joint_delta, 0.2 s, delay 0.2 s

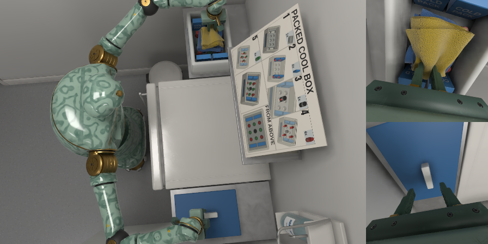R joints 138 79 -101 95 -122 107 -21, 551 -493 115, 34 0 -94, -4 100 -1, 60. L joints 137 41 -118 56 -107 116 -115, 648 402 125, 2 0 -100, -100 -4 -2, 18. Torso joints 156. Base. Camera 470 -306 1277, 1 21 -98, 100 -5 0

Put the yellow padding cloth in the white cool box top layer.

L516523516530501485517493
